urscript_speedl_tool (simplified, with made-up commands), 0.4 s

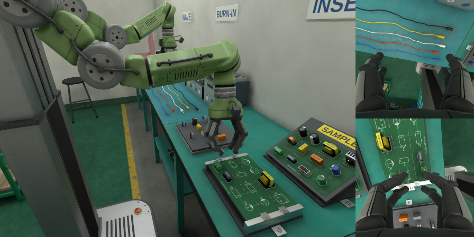R 131 337 478, 4 97 -25, -99 0 -15, 27, tips 18 -22 147, 18 22 147, -18 22 147, -18 -22 147. L -52 210 1074, -1 100 0, 46 0 -89, 126, tips 18 74 147, 18 -74 147, -18 -74 147, -18 74 147. Base. Camera 1227, -1 44 90, 100 3 0

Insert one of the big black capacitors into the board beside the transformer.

right: speedl(in_tool([-0.256, -0.042, -0.054, -0.13, -0.01, 0.52]), a=5)
right: rq_move(199)
right: set_thumb([0.000, 0.000, 0.000])
right: set_index([0.000, 0.000, 0.000])
right: set_middle([0.000, 0.000, 0.000])
right: set_ring([0.000, 0.000, 0.000])
left: speedl(in_tool([0.000, 0.000, 0.000, 0.00, 0.00, 0.00]), a=5)
left: rq_move(0)
left: set_thumb([0.000, 0.000, 0.000])
left: set_index([0.000, 0.000, 0.000])
left: set_middle([0.000, 0.000, 0.000])
left: set_ring([0.000, 0.000, 0.000])
set_base([0.000, 0.000, 0.000])
